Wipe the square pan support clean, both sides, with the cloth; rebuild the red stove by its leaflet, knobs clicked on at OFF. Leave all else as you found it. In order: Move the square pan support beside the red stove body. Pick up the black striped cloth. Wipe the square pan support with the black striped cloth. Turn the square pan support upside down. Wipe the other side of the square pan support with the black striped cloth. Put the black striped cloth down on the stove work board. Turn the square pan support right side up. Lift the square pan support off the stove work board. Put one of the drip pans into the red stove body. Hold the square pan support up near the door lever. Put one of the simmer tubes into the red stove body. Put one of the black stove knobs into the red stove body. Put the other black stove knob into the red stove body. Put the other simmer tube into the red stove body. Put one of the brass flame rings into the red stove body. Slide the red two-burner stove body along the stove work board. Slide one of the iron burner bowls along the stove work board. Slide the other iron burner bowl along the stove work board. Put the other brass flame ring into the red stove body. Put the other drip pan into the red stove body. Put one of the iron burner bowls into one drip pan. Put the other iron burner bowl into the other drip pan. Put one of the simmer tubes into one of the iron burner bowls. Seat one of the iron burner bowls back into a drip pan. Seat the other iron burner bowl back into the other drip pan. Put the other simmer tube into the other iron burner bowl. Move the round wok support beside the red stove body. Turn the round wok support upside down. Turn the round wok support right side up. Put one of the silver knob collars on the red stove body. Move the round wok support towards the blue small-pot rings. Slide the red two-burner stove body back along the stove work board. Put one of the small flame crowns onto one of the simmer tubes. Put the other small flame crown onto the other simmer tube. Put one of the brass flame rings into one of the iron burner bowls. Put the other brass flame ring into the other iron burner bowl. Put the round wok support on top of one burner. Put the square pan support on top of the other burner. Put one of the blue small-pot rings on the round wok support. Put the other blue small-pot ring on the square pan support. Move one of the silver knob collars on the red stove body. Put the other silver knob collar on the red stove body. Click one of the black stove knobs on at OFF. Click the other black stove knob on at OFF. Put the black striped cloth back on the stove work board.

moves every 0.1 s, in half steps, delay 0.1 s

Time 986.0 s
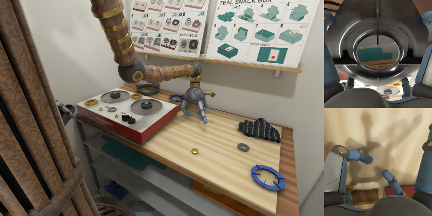C528 R549633468503599485403500475042t500469662i644500660m500530663r354500658e467546413 L359607413512598513401512495195t500626667i627500667m500373667r373500667e321526305

Lt494458511
Lt494458511
R498500496 Lt494458511
R499500494e496498505 Lt494458511
R502500490 Lt494458511
R502500486 Lt494458511
R503500480 Lt494458511
R503500476 Lt494458511
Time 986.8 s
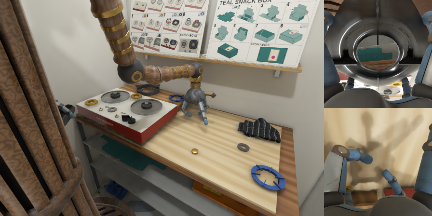C528 R549633466503599485403500475042t500469662i644500660m500530663r353500657e467546412 L359607413512598513401512495195t500626667i627500667m500373667r373500667e321526305

R502498474 Lt494458511
R501498470 Lt494458511
R500498464 Lt494458511
R497500459 Lt494458511
R496498457 Lt494458511
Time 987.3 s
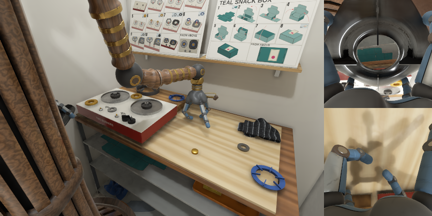C528 R550633458504599485403500475042t500469662i644500660m500530663r354500658e466549406 L359607413512598513401512495195t500626667i627500667m500373667r373500667e321526305

R498498456 Lt494458511
R498498456 Lt494458511
R496498457 Lt494458511
R497498454 Lt494458511
R497498454 Lt494458511
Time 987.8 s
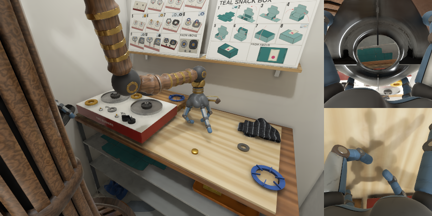C528 R549633446504599485403500475042t500469662i644500660m500530663r354500658e464552395 L359607413512598513401512495195t500626667i627500667m500373667r373500667e321526305

R498498456 Lt494458511
R496498457 Lt494458511
R496498457 Lt494458511
R498498456 Lt494458511
R498498456 Lt494458511
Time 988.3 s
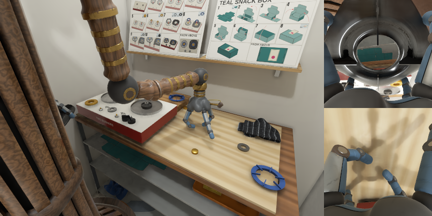C528 R549633435504599485403500475042t500469662i644500660m500530663r354500658e464555383 L359607413512598513401512495195t500626667i627500667m500373667r373500667e321526305

R498498456 Lt494458511
R495498460 Lt494458511
R496498471 Lt494458511
R497498481 Lt494458511
R500488491 Lt494458511
